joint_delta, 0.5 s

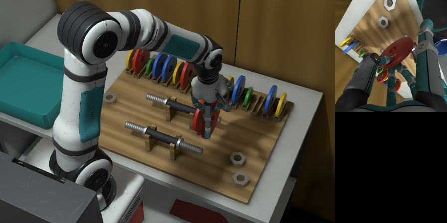R joints 21 8 124 6 38 -116, 494 -150 259, 19 0 -98, 0 100 0, 8, tips 0 -12 146, 95 -31 143, 7 10 146, -6 10 146, -89 -29 145. Torso joints 737. Base. Camera -482 -537 1354, 60 33 -73, 45 -89 -3

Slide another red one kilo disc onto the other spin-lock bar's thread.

R531583577544347420503t500525480i505498496m487479483r512477482l500500500 B500500500
